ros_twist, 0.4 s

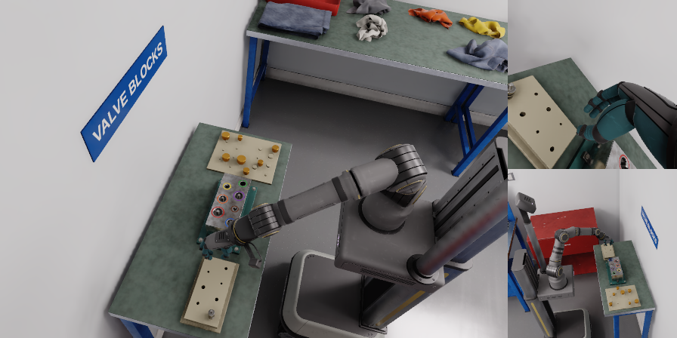R 507 309 144, 0 0 -100, 99 15 0, 21, tips 13 22 105, 20 56 105, 6 57 105. Base. Camera 391 687 1018, 8 -62 -78, -97 -24 9

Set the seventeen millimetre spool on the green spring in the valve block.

twist: {linear: {x: -0.040, y: 0.210, z: -0.031}, angular: {x: 0.00, y: 0.00, z: 0.00}}
gripper: {position: 0.021}
thumb: {thumb_x: 0.000, thumb_y: 0.000, thumb_z: 0.000}
index: {index_x: 0.000, index_y: 0.000, index_z: 0.000}
middle: {middle_x: 0.000, middle_y: 0.000, middle_z: 0.000}
cmd_vel: {linear: {x: 0.000, y: 0.000}, angular: {z: 0.000}}
